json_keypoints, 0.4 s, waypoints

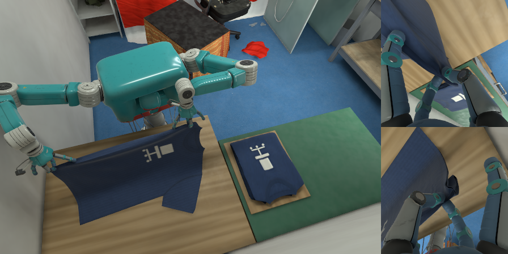R 310 -504 252, 17 -1 -99, -98 6 -17, 0, tips 0 -8 121, 75 0 122, 0 4 119, -84 0 118. L 349 110 252, 17 0 -99, -98 7 -17, 2, tips 0 3 123, 75 0 122, 0 -12 123, -75 0 122. Base. Camera 837 -105 1132, -46 21 -86, 41 91 0
{"right": {"points": [289.6, -503.1, 370.5, 320.0, -504.9, 254.0, 300.3, -503.7, 250.6], "thumb": [0.0, -8.1, 120.7], "index": [75.5, 0.0, 121.7], "middle": [0.0, 4.1, 118.7], "ring": [-83.5, 0.0, 118.4]}, "left": {"points": [328.2, 109.9, 369.9, 338.2, 110.3, 249.9, 359.3, 108.8, 253.5], "thumb": [0.0, 3.2, 122.9], "index": [75.2, 0.0, 121.7], "middle": [0.0, -11.7, 123.1], "ring": [-75.5, 0.0, 121.9]}, "base": [0.0, 0.0, 0.000]}

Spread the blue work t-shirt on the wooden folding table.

{"right": {"points": [289.3, -496.1, 411.8, 320.2, -497.6, 295.4, 300.5, -496.4, 291.9], "thumb": [0.0, 17.8, 98.8], "index": [75.8, 0.0, 122.0], "middle": [0.0, -27.5, 87.4], "ring": [-83.6, 0.0, 118.4]}, "left": {"points": [324.2, 118.8, 410.2, 339.8, 119.6, 290.8, 359.3, 118.2, 295.0], "thumb": [0.0, -26.7, 94.4], "index": [75.1, 0.0, 121.8], "middle": [0.0, 30.1, 81.3], "ring": [-75.6, 0.0, 121.7]}}
